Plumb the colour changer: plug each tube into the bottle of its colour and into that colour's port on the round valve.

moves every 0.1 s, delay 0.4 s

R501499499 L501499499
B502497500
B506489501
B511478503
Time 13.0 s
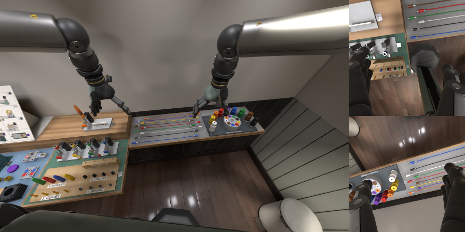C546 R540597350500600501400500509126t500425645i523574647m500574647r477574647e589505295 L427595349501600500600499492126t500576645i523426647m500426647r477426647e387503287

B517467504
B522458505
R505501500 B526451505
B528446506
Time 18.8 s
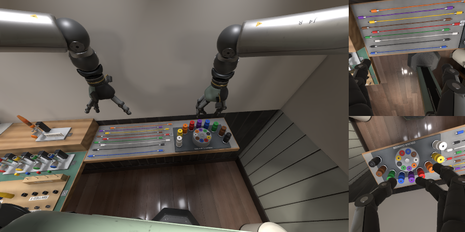C546 R540597350500600500400500509032t500473646i523553649m500523646r477553649e589505295 L427595349501600500600499492126t500576645i523398629m500426647r477398629e388503287

hold
L500499499
L499499499500499500500
L497498498500498500500
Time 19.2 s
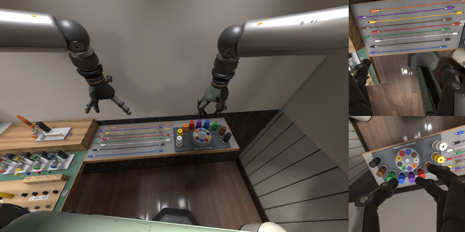C546 R541596349500600500400500509029t500475645i523545648m500523647r477545648e590505294 L427595349501600500600499492126t500576645i523398629m500426647r477398629e388503287

L494496498501497500500
L491495498501495500500
L488494497501494500500e496498493
L486494497502493499500e495497491
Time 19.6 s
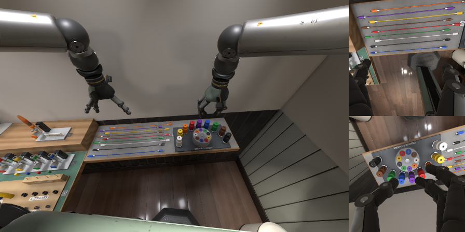C546 R541596349500600500400500509029t500476645i523541647m500523647r477541647e590505294 L427595349501600499600499492126t500576645i523398629m500426647r477398629e387503287

L483494496502491499500e493498489
L481493495502490499500e492499488
L480493494502489499500e491500487
L478493494502488499500e490500486
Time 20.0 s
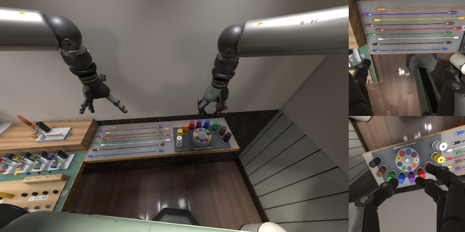C546 R541596349500600500400500509029t500476645i523541647m500523647r477541647e590505294 L422593349501600501600499500126t500576645i523398629m500426647r477398629e385503284

L477494492502486498500e489502484
L477494491502485497500e488503482
L477495489501485497500e487505481
L477497488501485496500e487506481
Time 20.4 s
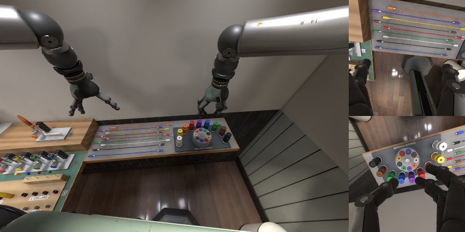C546 R541596349500600500400500509029t500476645i523541647m500523647r477541647e590505294 L413591347503600504599497516126t500576645i523398629m500426647r477398629e381502278

L479499488501484495500e486508480
L480501487501483494500e485510479
L482503486501483493500e485513479
L485505486500483493500e486515480
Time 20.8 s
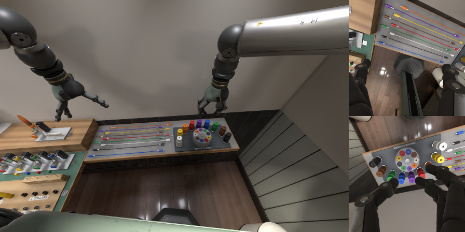C546 R541596349500600500400500509029t500476645i523541647m500523647r477541647e590505295 L404589344506600507593492535126t500576645i523398629m500426647r477398629e374504269

L489507486500483492500e486519482
L493509487499483491500e486521483
R501499499 L497512488498484490500e487522486
L501514489498485489500e489524489
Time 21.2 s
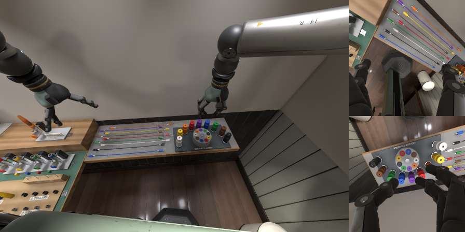C546 R541597349500600500400500509029t500476645i523541647m500523647r477541647e590505295 L395590339513599511581483557126t500576645i523398629m500426647r477398629e367509258

L506515491498486489500e489527490
L511515492497487488500e490530493
L517515494496488488500e492531499
L522516496495490488500e493532503
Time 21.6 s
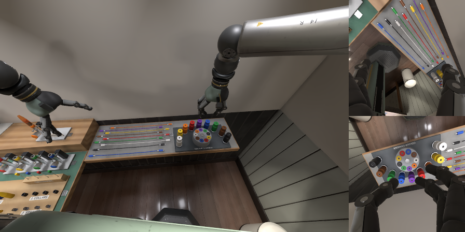C546 R541596350500600500400500509029t500476645i523541647m500523647r477541647e590505295 L391595334525596514558473577126t500576645i523398629m500426647r477398629e361519250

L527515498494491488500e494533507
L532513499494492488500e496532509
L536511500494494488500e498533513
L540509501494496489500e500532518
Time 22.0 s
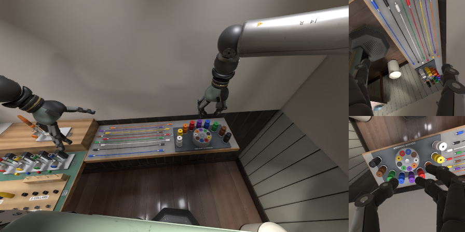C546 R541596350500600500400500509029t500476645i523541647m500523647r477541647e590505295 L397602332539591515536469588126t500576645i523398629m500426647r477398629e356532246

L542506502493497491500e502530522
L544504502492498492500e505527525
L545501502493499493500e506522528
L547498501493501494500e508517532
